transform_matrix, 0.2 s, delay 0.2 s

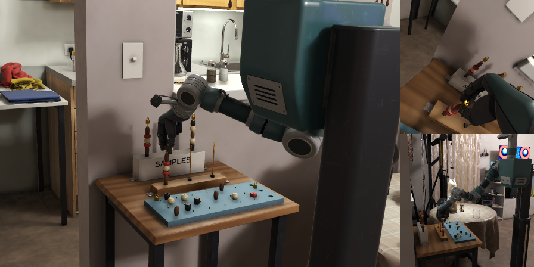R 607 13 147, 5 0 -100, 100 1 5, 7, tips 15 34 124, 24 56 126, 6 56 125, -10 43 57, -22 41 52. Base. Camera -636 640 574, 83 -49 -26, -50 -86 5
matrix: -0.006 0.999 0.046 0.607 1.000 0.006 0.001 0.013 0.001 0.046 -0.999 0.147; gripper: 0.007; thumb: 0.015 0.034 0.124; index: 0.024 0.056 0.126; middle: 0.006 0.056 0.125; ring: -0.010 0.043 0.057; little: -0.022 0.041 0.052
base: 0.000 0.000 0.000

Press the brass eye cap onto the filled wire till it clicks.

matrix: -0.007 0.999 0.048 0.607 1.000 0.006 0.002 0.014 0.001 0.048 -0.999 0.147; gripper: 0.016; thumb: 0.015 0.031 0.124; index: 0.023 0.063 0.126; middle: 0.006 0.062 0.125; ring: -0.010 0.041 0.061; little: -0.022 0.040 0.056
